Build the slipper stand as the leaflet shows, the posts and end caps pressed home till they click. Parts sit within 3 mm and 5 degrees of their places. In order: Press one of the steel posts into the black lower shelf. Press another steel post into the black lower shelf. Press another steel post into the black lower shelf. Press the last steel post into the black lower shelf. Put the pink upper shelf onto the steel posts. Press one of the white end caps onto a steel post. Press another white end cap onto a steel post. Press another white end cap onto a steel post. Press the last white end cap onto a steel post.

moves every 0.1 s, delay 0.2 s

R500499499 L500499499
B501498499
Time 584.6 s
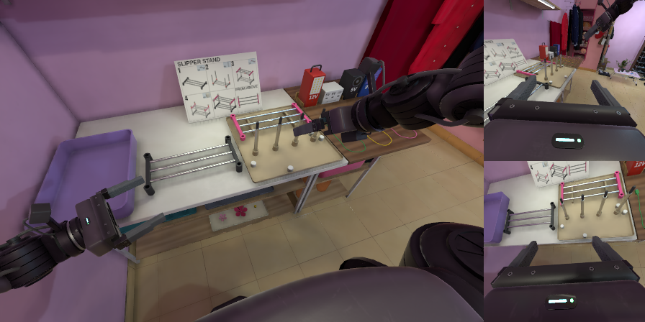C549 R546581344465573559592515536110e624538252 L450597304578507562562501422110e396603186 E478549

B503492497
B505483495
B507475493
B510467490
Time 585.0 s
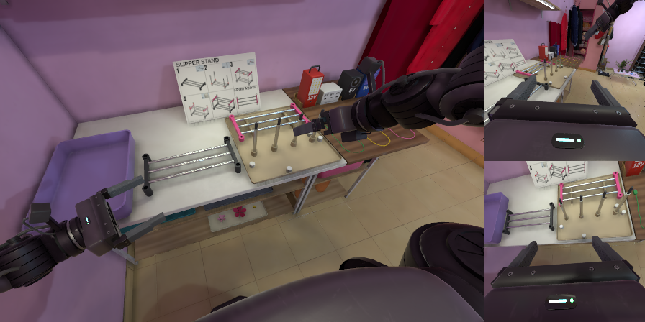C549 R546581344465573559592515536110e625538253 L450597305578507562562501422110e397603187 E478549

B513460488
B514454486
B515449485
B517444483
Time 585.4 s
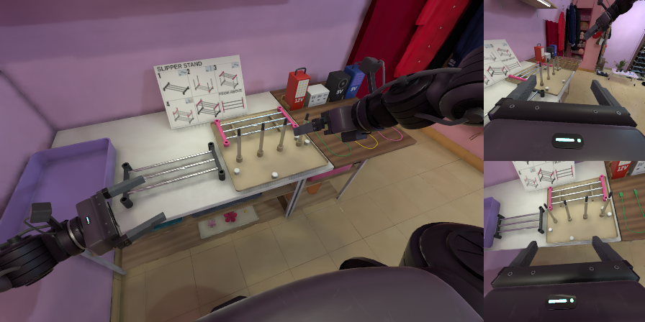C549 R547581345465573559592515536110e622538252 L450597305578507562562501422110e394603184 E478549

B518441482
B518438481
B518437481
B519436481
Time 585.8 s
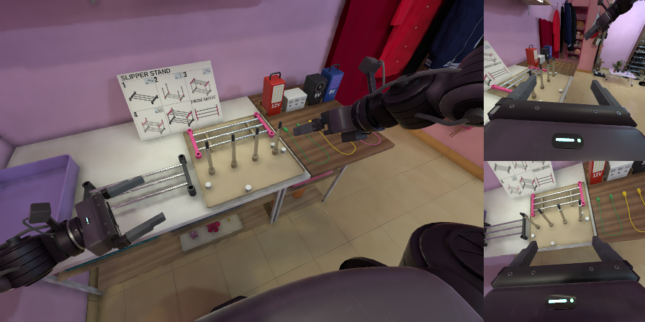C549 R546581344465573559592515536110e622538251 L450597304578507562562501422110e394603183 E478549

B519437481
B518440482
B517443483
B516446484
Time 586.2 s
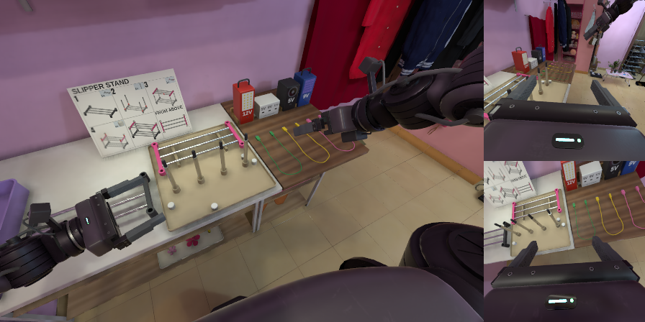C549 R546581344465573558592515536110e621538251 L450597304578507562562501422110e393603182 E478549

B515451485
B513457487
B511464489
B509471491
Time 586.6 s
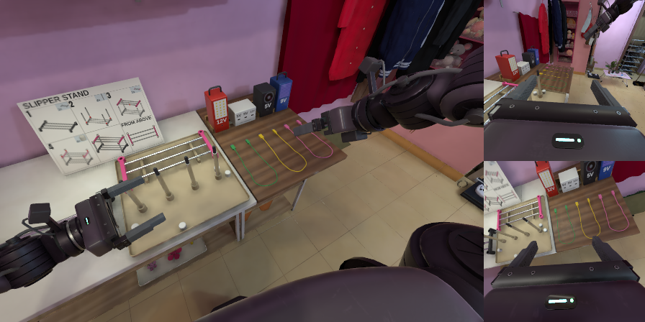C549 R546581344465573558592515536110e621538251 L450596304578507562562501422110e393603183 E478549

B507479493
B504487496
hold
hold
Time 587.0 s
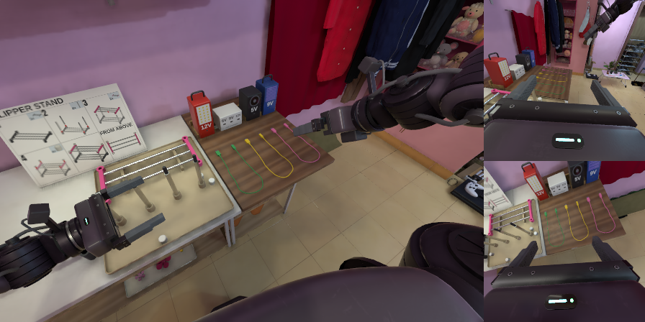C549 R546581344465573558592515536110e623538252 L450596304578507562562501422110e394602184 E478549

hold
hold
hold
hold
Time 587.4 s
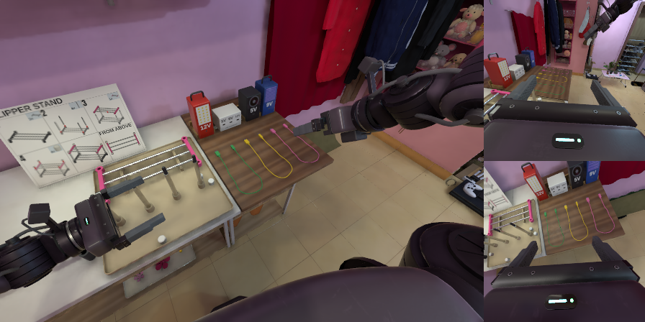C549 R546581344465573559592515536110e625538253 L450597304578507562562501422110e396603186 E478549

hold
hold
hold
E508499
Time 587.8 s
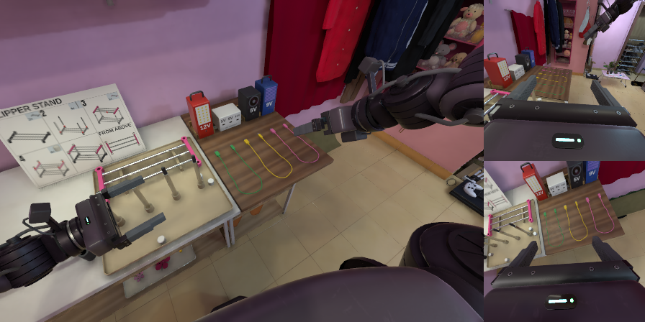C549 R546581344465573558592515536110e624538252 L450597304578507562562501422110e396603186 E478549

E531498
E563495
E595493
E617491
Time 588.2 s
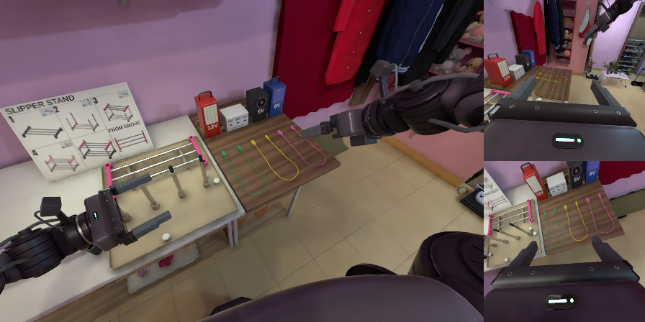C548 R555581341469573561594515529110e626538243 L456597308582507556556501417110e393603193 E483549

E624491
E616492
E592493
E558496
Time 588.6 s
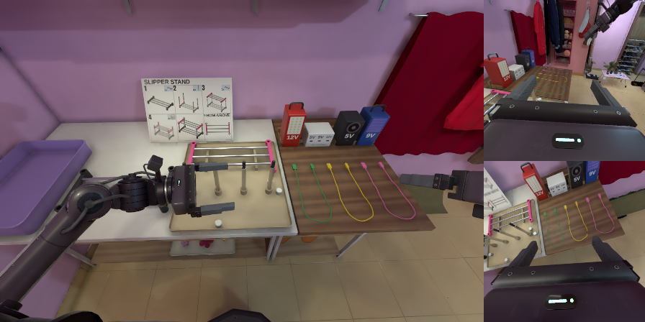C546 R602582300502573568597515481110e618539181 L499598319599507510510501401110e390604248 E511546

hold
hold
hold
hold
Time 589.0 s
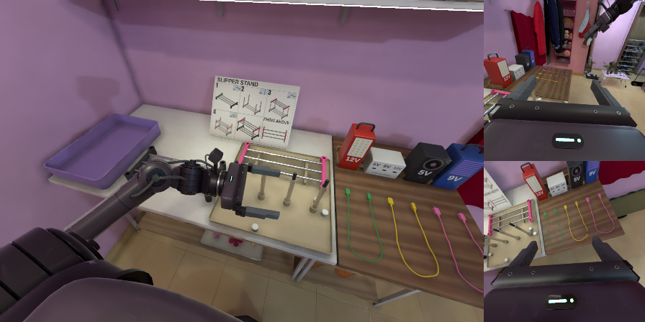C545 R617582271519573565589515457110e602540152 L523598315599507485484501401110e399604275 E526545

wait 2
L494503501499497502460
L487507503498494504460
L480511505498490507460
L476515508497487509500
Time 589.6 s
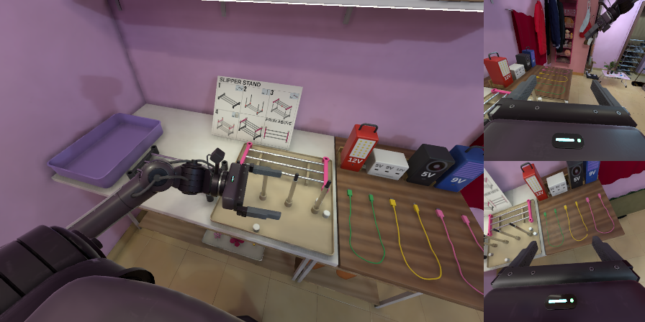C545 R618582271520573565589515456110e602540151 L523599316599508486486500401110e398604275 E526545

L474518513496486509500
L474519518496486509460
L478517519496485510473
L483515518496485510500
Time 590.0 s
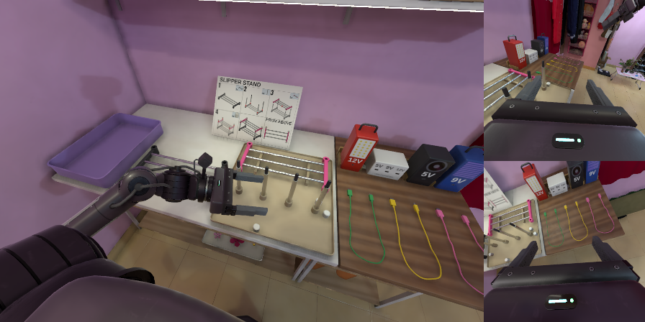C545 R618582271520573565589515456110e602540152 L513605320598520503504495400083e393600264 E526545

L487513518496485510500
L488513520496485510500
L488514522496486510500
L488514525496486510500
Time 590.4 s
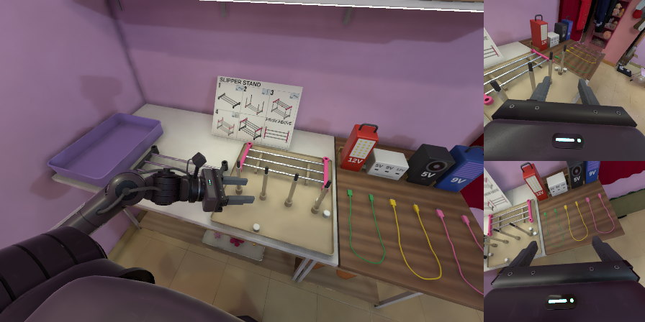C545 R618582271520573565589515456110e602540152 L505612329591536523528491404056e391598259 E526545

L488515527497485510500
L487516528497485511500e503500520
L487516528496485511500
L488514527496485510500
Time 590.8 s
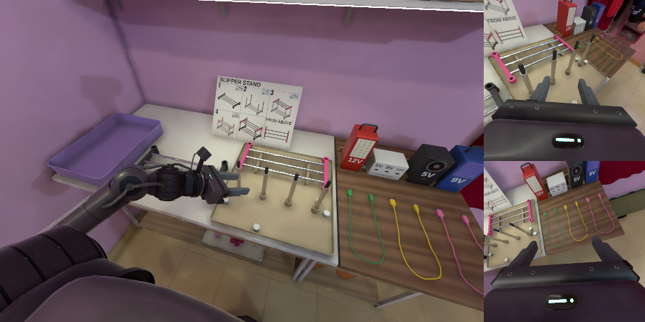C545 R618582271520573565589515456110e602540152 L500619340577550539550492414056e391598264 E526545

L487514526496486509500
L488514524496487509500
L490511519497489507500
L493506513499493505500
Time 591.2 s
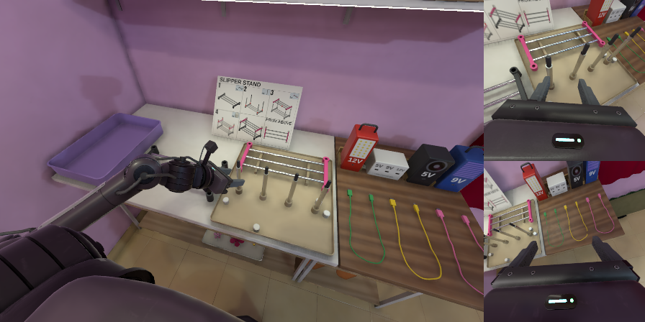C545 R618582271520573565589515456110e602540151 L494626352558564551569496427056e393597275 E526545

L496503505499497503500
L499500500500499501500
hold
hold
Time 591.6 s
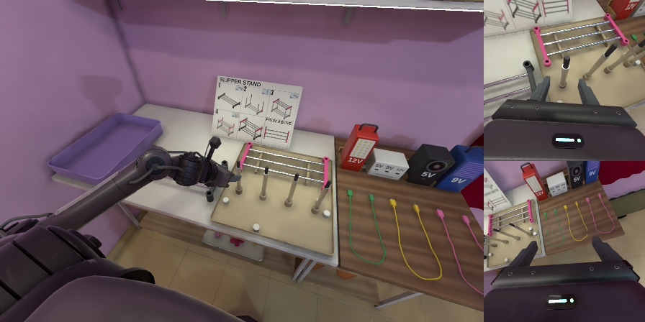C545 R618582271520573565589515456110e602540151 L491630359546570555577500436056e395597282 E526545

hold
L499500500
L502504503500500500478
L507511508
L512517513
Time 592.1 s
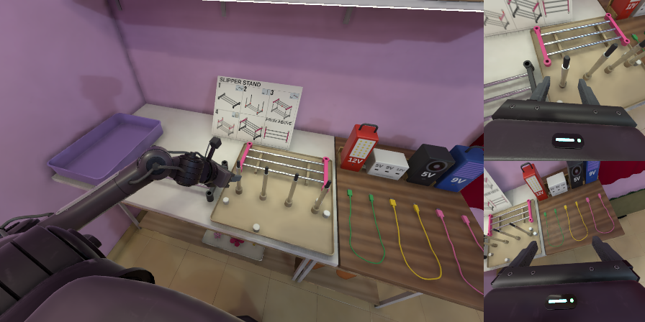C545 R618582271520573565589515456110e602540151 L491630359546570555577500436056e395597282 E526545

L515522517
L514522517
L512519514
L508512509
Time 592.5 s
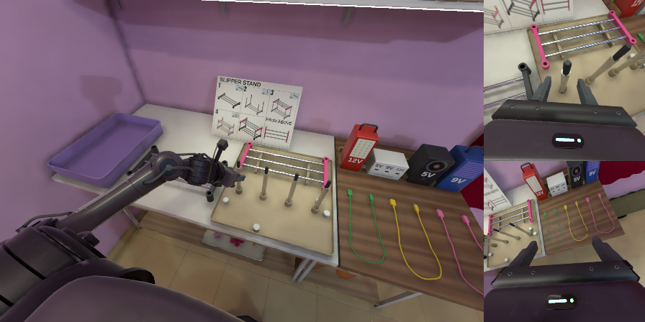C545 R618582271520573565589515456110e602540151 L497637365546570555577500436044e401602285 E526545

hold
hold
hold
hold
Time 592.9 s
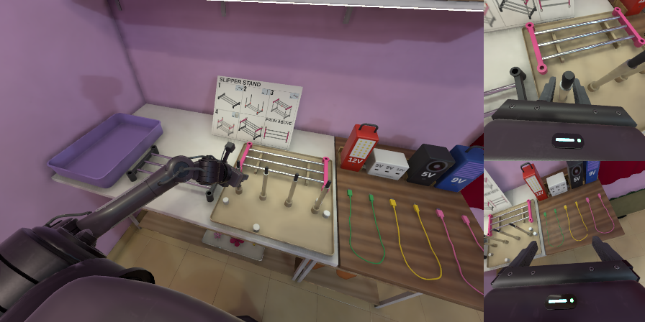C545 R617582271520573565589515456110e602539151 L500643369546570555577500436034e406605287 E526545

L499500500
L499500500500500500466
hold
hold
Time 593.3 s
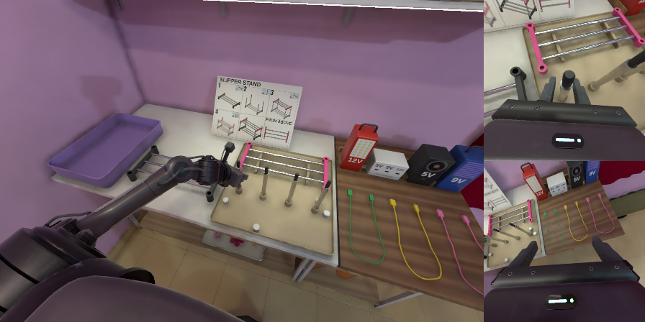C545 R618582271520573565589515456110e602540151 L500643369546570555577500436034e405605287 E526545

hold
hold
hold
hold
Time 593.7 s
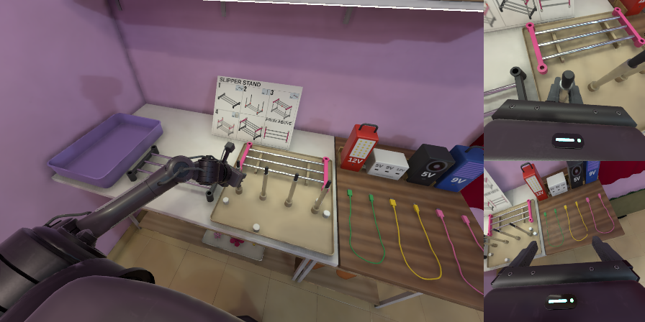C545 R618582271520573565589515456110e602540151 L500643369546570555577500436015e405605287 E526545

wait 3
L499499499
hold
hold
L499488499e502501502
L498476499e503499506
L497465500e503495512
L492460504500499500500e502491515
L477472513500495500500e496490509
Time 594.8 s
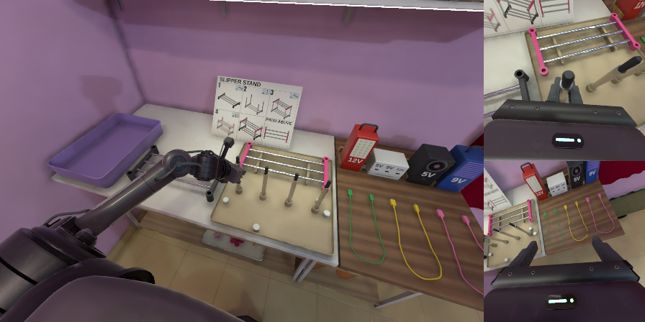C545 R618582271520573565589515456110e602539151 L500636369546570555577500436015e406604287 E526545

L462488523499491500500e490490501
L454497527499489500500e487490496
L452499529500489500500e487490495
L452500529501489500500e489491495
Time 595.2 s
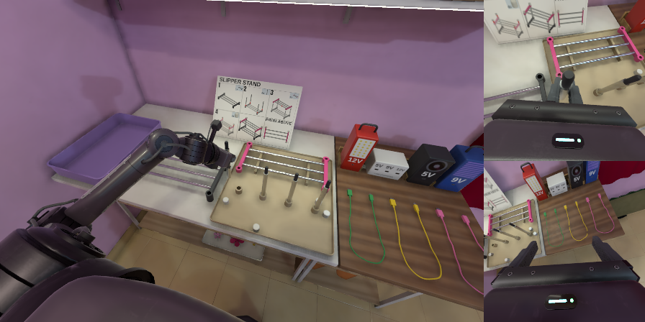C545 R617582271520573565589515456110e602540151 L488626377540570559583500444015e403600291 E526545

L451500529501489500500e491492496
L451500528500489500500e494493499
L451499528500488500500e496493501
L452499528500488500500e497493503
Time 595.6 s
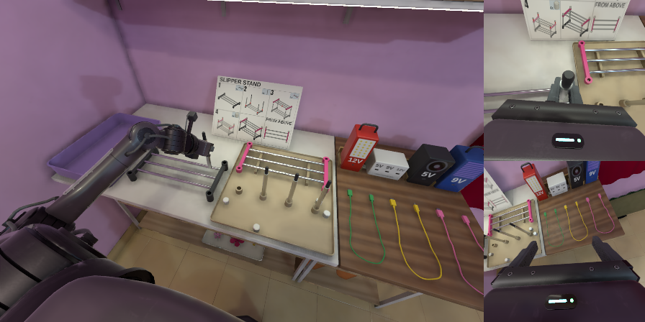C545 R618582271520573565589515456110e602539151 L466627390530570565591499458015e398596288 E526545

L452500528500489501500e498494505
L452499528500489501500e500494507
L452499528501489500500e501494508
L452499528501489500500e502494510
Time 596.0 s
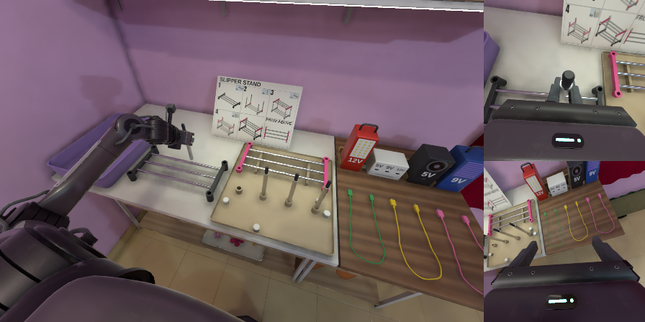C545 R618582271520573565589515456110e602539151 L445627403518570569597500475015e397593289 E526545

L452499527500488500500e504493513
L453499526500489501500e507494515
L457499524500490501500
L466499519500492500500
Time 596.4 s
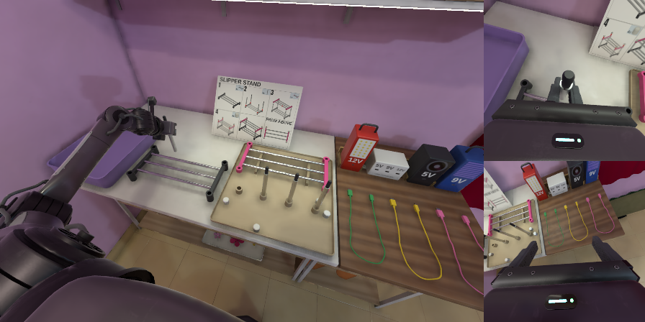C545 R618582271520573565589515456110e602540151 L423627416506570571600499492015e398590294 E526545

L477498512501494500500
L489498505
hold
hold
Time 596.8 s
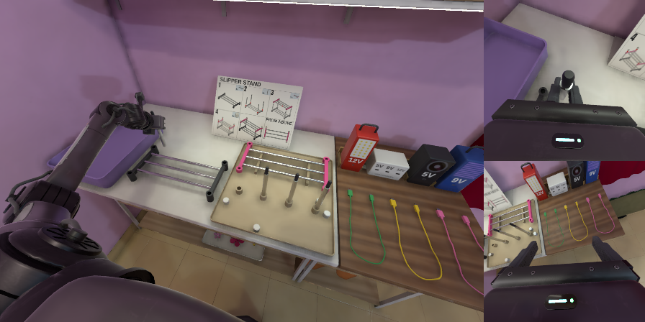C545 R618582270520573565589515456110e602539151 L410627424499570571600499503015e400587299 E526545

hold
hold
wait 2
L502498498
hold
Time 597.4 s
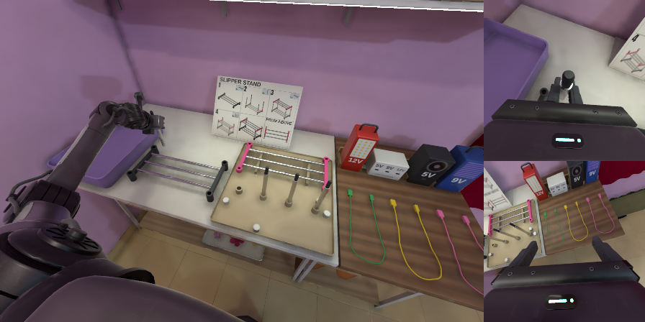C545 R618582270520573565589515456110e602539151 L410627424498570571600500503015e400587299 E526545

hold
hold
L493499501
L484500503
L476500505
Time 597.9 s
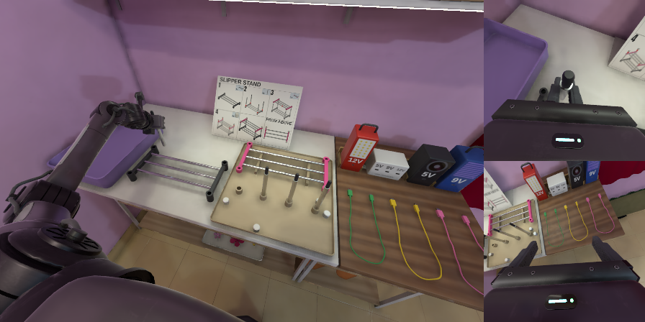C545 R618582271520573565589515456110e602539151 L410627424498570571600500503015e400587299 E526545

L471500506
L473502505
L480505503
L489508502
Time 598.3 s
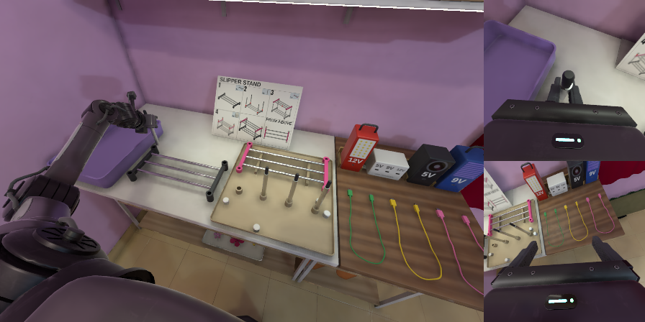C545 R618582270520573565589515456110e602539151 L400628426498570571600500503015e401585301 E526545

L496510500
L500507498
hold
hold
